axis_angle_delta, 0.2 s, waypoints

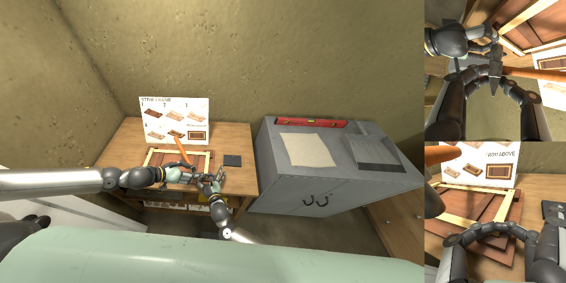R 462 70 49, 88 37 -31, 39 -92 0, 0, tips 0 -9 129, 23 95 135, 0 4 130, -23 103 128. L 424 126 171, 49 -64 -59, 77 63 -4, 14, tips 0 14 144, 23 -18 146, 0 -18 145, -23 -53 153. Base. Head 5 52. Camera 128 8 766, 62 5 -79, 8 -100 0

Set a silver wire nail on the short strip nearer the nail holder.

right position: 0.0 0.0 -0.3; rotation: 0.25 -0.97 0.01 1.2; thumb: 0.0 0.6 -0.4; index: 0.0 0.2 -0.1; middle: 0.0 -1.1 -0.8; ring: 0.0 -0.1 0.1
left position: 0.0 0.0 0.1; rotation: 0.65 -0.76 -0.02 0.1; gripper: 0.0; thumb: 0.0 -1.9 -1.0; index: 0.0 1.5 -0.6; middle: 0.0 1.4 -0.5; ring: 0.0 0.0 0.0
base: 0.0 0.0 0.0
